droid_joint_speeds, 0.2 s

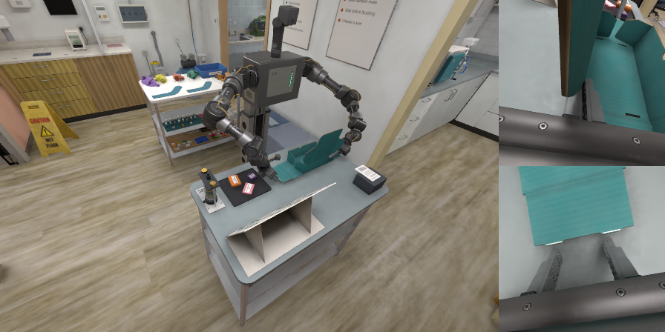R joints 81 54 -109 92 -45 19 38, 502 -308 842, -1 53 -85, 100 2 0, 58. L joints 61 35 -85 77 -29 32 46, 571 79 882, 2 -92 -39, -100 -3 2, 2. Torso joints 759. Base. Camera 1120 -905 1659, -61 43 -66, 54 84 4

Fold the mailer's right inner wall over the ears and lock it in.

[-0.03, -0.03, 0.02, 0.03, 0.03, -0.06, 0.06, 0.47, -0.02, -0.01, 0.01, -0.05, 0.01, 0.06, -0.01, 1.00, 0.000, 0.000, 0.000, 0.00]
